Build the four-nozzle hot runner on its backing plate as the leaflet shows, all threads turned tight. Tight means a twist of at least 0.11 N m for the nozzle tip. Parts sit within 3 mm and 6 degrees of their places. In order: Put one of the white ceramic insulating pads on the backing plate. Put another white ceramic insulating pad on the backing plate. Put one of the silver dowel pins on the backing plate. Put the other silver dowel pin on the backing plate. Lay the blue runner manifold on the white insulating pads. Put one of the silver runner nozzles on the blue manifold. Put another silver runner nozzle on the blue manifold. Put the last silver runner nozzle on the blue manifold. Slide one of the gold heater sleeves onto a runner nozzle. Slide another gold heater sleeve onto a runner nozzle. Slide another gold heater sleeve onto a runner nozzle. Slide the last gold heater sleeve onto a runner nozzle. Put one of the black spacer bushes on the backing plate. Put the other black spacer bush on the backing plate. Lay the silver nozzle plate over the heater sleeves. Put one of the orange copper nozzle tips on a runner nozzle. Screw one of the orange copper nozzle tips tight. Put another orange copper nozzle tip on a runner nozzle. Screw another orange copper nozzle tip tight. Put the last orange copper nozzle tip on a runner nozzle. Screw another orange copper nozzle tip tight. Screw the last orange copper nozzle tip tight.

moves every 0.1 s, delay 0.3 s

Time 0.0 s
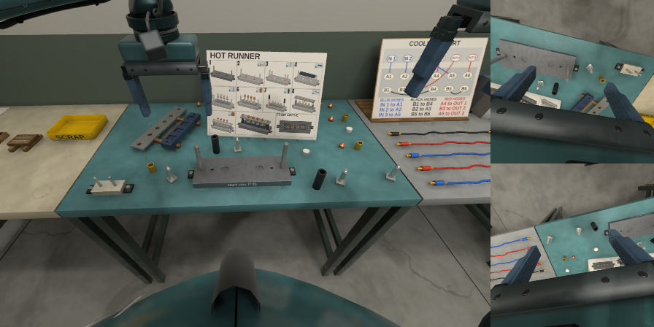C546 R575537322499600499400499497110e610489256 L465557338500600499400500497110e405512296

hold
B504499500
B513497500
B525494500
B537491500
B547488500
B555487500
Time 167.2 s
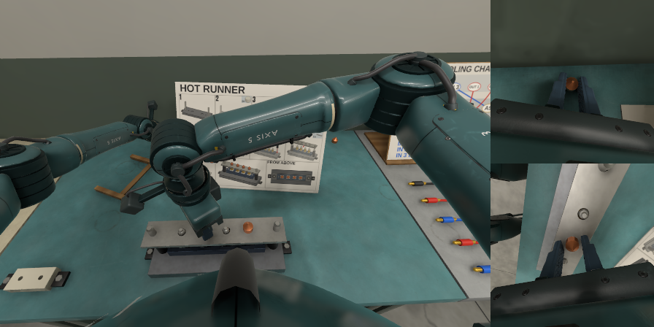C546 R478600300502600500427501568029e549534314 L431626408516571569597500478020e410560301

R500500500500448500500
R500500500500448500500
R500500500500448499500
R500501501500448499500
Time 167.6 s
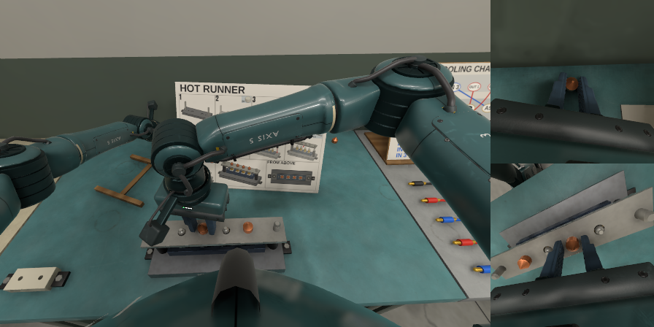C546 R478600300502600500400502496029e550535314 L431626408516571569597500478020e410560301

R500500500500447500500
R500500500500448500500
R500500500500452500500
R500500500500470500500
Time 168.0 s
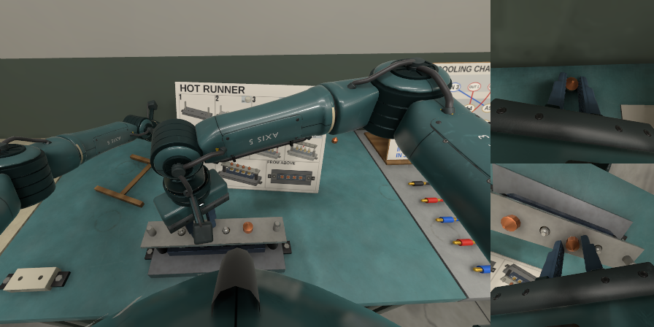C546 R478600300502600500432502427029e550536314 L431626408516571569597500478020e410560301

R500500500500489500500
hold
R500500500500500500471
hold
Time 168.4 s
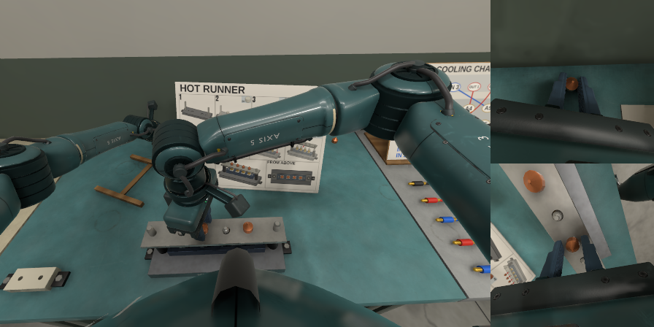C546 R478600300501600501481501402029e550536314 L431626408516571569597500478020e410560301

hold
hold
R500500500500504500500
R500500500500522500500
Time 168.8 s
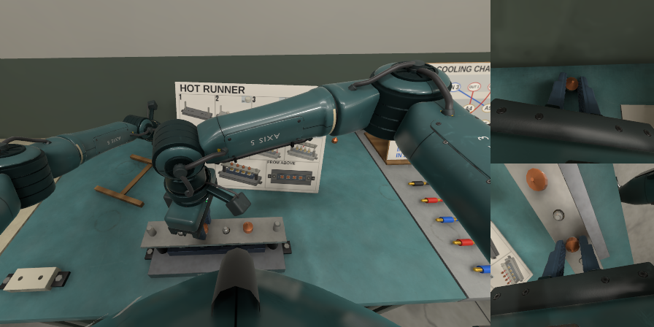C546 R478600300501600501482501402020e550536314 L431626408516571569597500478020e410560301

R500500500500541500500
R500500501500550500500
R500500501500552500500e500496500
R500500501500552500500
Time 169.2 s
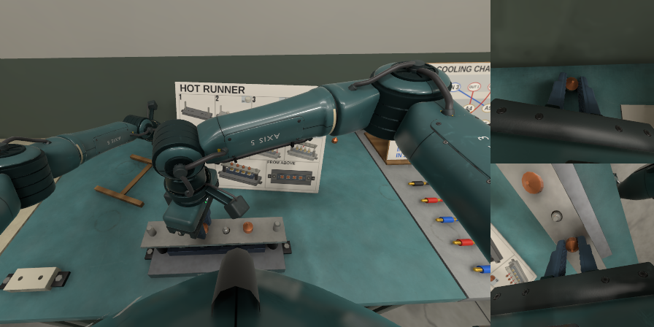C546 R478600300502600501460501408019e550536314 L431626408516571569597500478020e410560301

R500500500501552500500
R500500500501553500500
R500500500500553500500
R500500501500552500500e501497500
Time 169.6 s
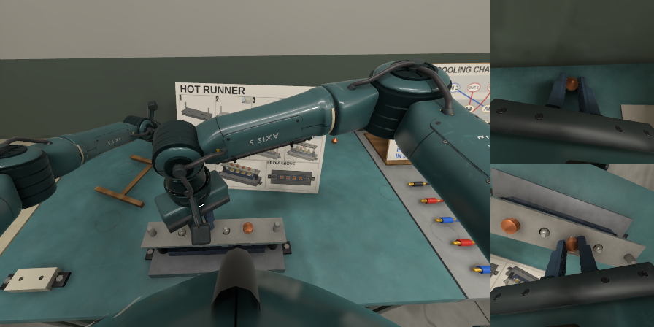C546 R478601300502600500407502462019e550536314 L431627408516571569597500478020e410561301

R500500501501552500500
R500500500501553500500
R500500500501552501500
R500500500501552501500
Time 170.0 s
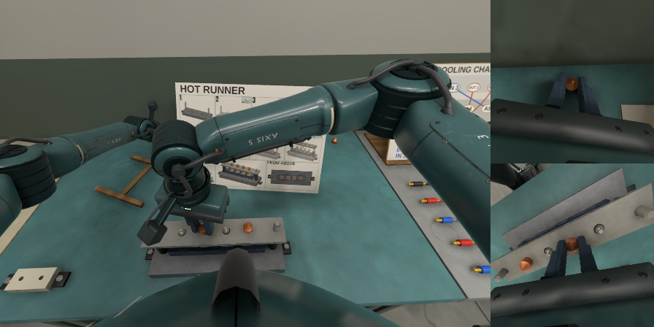C546 R478600300502600500408502539019e549535314 L431627408516571569597500478020e410560301

R500500501500553500500e499494499
R500500501500553500500
R500500500501552500500
R500500500501552500500
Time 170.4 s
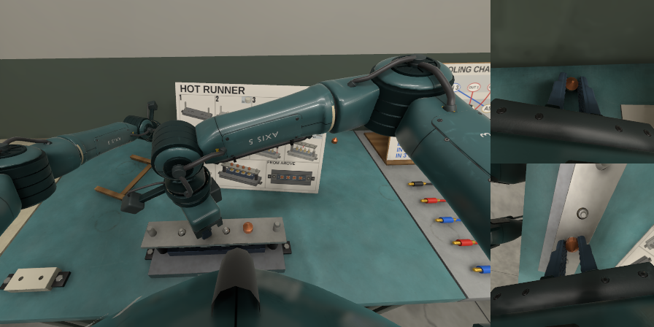C546 R478600300502600500463501593019e549533313 L431627408516571569597500478020e410560301

R500500501501552500500
R500500501501552500500
R501500501501552500500
R501500500501552500500
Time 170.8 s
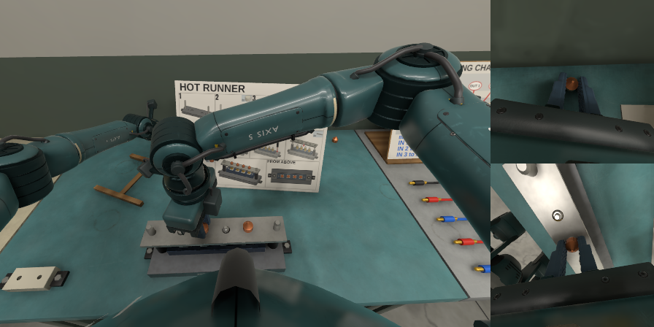C546 R478599300502600500539500592019e549531313 L431626408516571569597500478020e410560301

R501500500500553500500
R500500500500553500500
R500500500500552499500
R500500500500552499500
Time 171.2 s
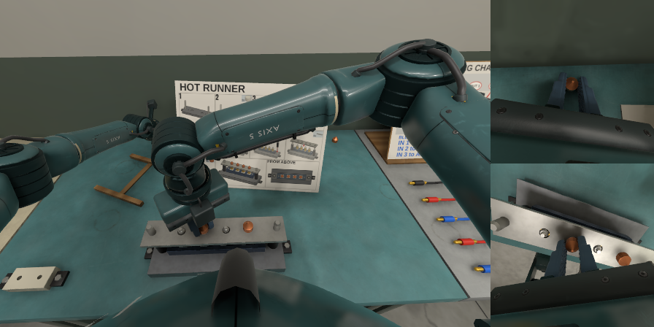C546 R478599300501600500593499538019e549530313 L431626408516571569597500478020e410560301

R500500500501552500500
R500500500501552500500
R500500500500549500500e498492499
R500500500500531500500
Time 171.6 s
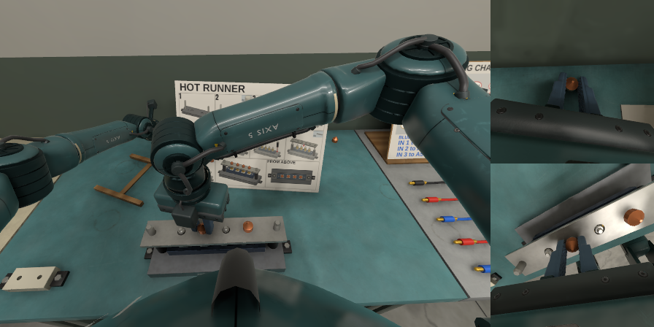C546 R478599300502600500592498461019e549528313 L431626408516571569597500478020e410560301

hold
hold
R500500500500500500500
R500500500500500500510
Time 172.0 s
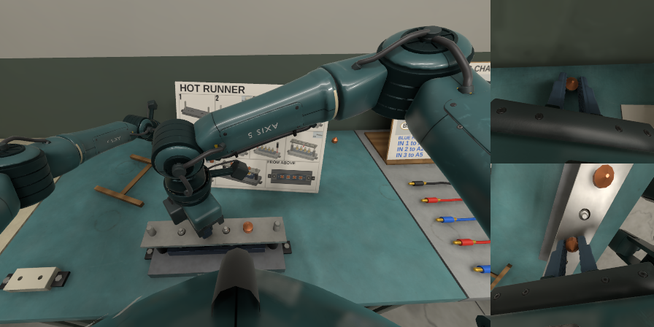C546 R478600300502600500557499418019e548527313 L431626408516571569597500478020e410560301

hold
hold
hold
R500500500500496500500
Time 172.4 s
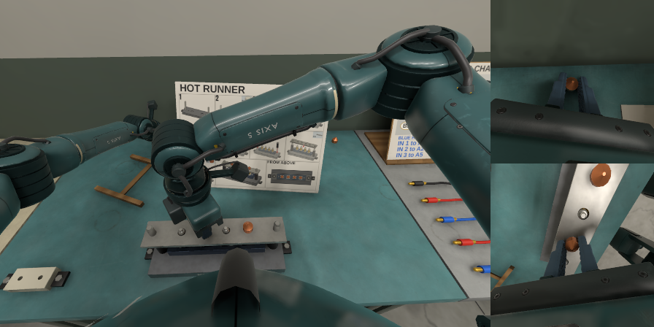C546 R478600300502600500557499418029e548527313 L431626408516571569597500478020e410560301

R500500500500478500500
R500500500500459500500
R500500500500450500500
R500500500500448500500
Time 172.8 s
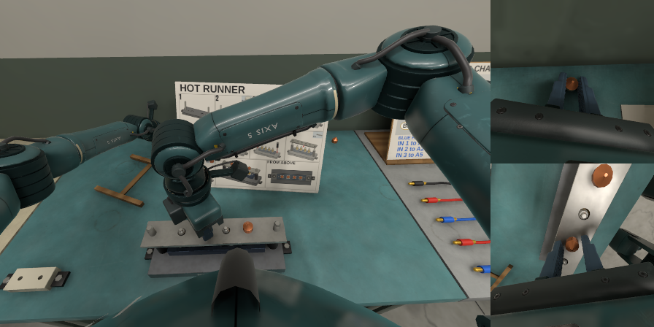C546 R478600300502600500568499426029e548527313 L431626408516571569597500478020e410560301

R500500500500447500500
R500500500499448500500
R500500500500448499500
R500500500500448500500
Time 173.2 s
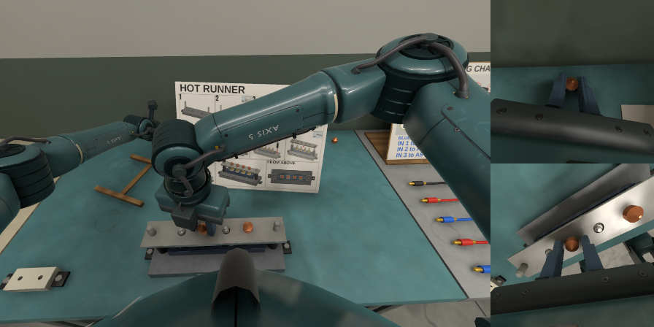C546 R478600300501600500600499494029e549529313 L431626408516571569597500478020e410560301

R500500500500447500500
R500500501500448500500
R500500500500448500500
R500500500500448499500
